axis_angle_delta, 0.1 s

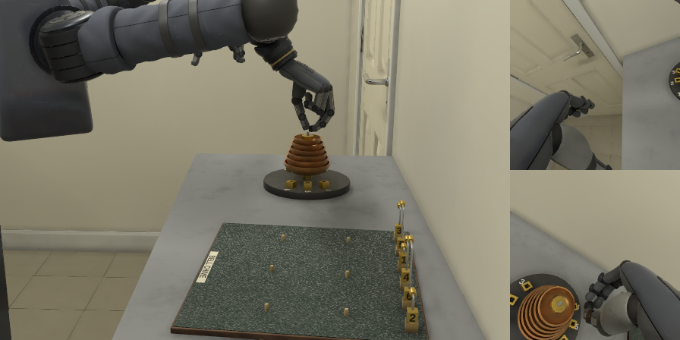R 547 -210 150, 0 -1 -100, 79 -61 0, 7, tips 15 35 124, 23 58 125, 6 55 125, -10 42 57, -22 41 53. L 484 105 247, 0 0 -100, -100 0 0, 96, tips 15 12 123, 21 -106 124, 4 -106 125, -13 -107 122, -28 -104 102. Base. Camera -248 -1460 491, 45 85 -29, 88 -47 0

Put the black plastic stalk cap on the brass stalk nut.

right position: 1.2 3.2 -0.5; rotation: 0.26 -0.20 0.95 1.7; gripper: 0.0; thumb: -0.1 0.6 -0.2; index: 0.0 -0.2 -0.1; middle: 0.0 -0.4 -0.1; ring: 0.0 0.0 0.0; little: 0.0 0.0 0.0
left position: 0.0 0.0 0.0; rotation: -0.99 0.02 -0.16 0.1
base: 0.0 0.0 0.0
